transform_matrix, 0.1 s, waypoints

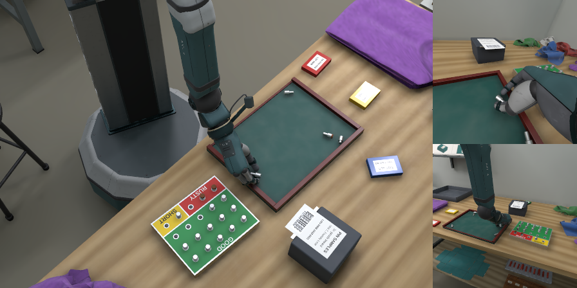R 626 164 23, 20 49 -85, 93 -38 0, 11, tips 16 28 124, 16 65 125, 6 44 74. Camera 1164 -145 1133, -50 19 -84, 38 93 -1
matrix: 0.323 0.925 0.200 0.626 0.785 -0.380 0.489 0.164 0.528 -0.001 -0.849 0.023; gripper: 0.011; thumb: 0.016 0.028 0.124; index: 0.016 0.065 0.125; middle: 0.006 0.044 0.074

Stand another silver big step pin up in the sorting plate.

matrix: 0.320 0.926 0.200 0.626 0.789 -0.378 0.485 0.164 0.525 0.002 -0.851 0.024; gripper: 0.003; thumb: 0.016 0.033 0.124; index: 0.016 0.061 0.125
